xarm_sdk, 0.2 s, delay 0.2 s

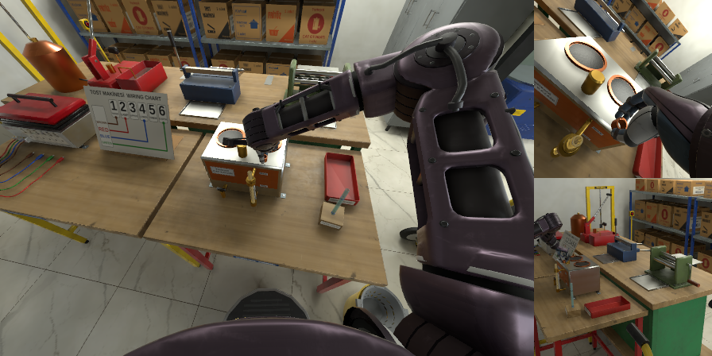R 520 2 253, 0 0 -100, 99 -15 0, 15, tips 12 25 104, 20 51 105, 6 54 105, -8 34 49, -18 34 44. Base. Camera 126 -3 651, 61 -1 -79, -2 -100 0
arm.set_servo_cartesian([520.1, 1.5, 252.6, 179.8, 0.0, 81.2])
arm.set_gripper_position(159)
arm.move_thumb(12.4, 24.9, 104.0)
arm.move_index(20.0, 51.5, 104.8)
arm.move_middle(5.5, 53.8, 105.2)
arm.move_ring(-8.0, 34.1, 49.2)
arm.move_little(-17.9, 33.9, 44.5)
base.move(0.0, 0.0, 0.0)

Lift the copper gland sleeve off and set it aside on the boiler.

arm.set_servo_cartesian([550.3, -31.8, 225.2, 179.7, -0.1, 81.2])
arm.set_gripper_position(3)
arm.move_thumb(13.6, 32.6, 102.0)
arm.move_index(19.4, 48.0, 103.7)
arm.move_middle(5.3, 49.7, 103.8)
arm.move_ring(-8.1, 34.9, 47.8)
arm.move_little(-17.7, 33.8, 44.5)
base.move(0.1, 0.0, 0.0)
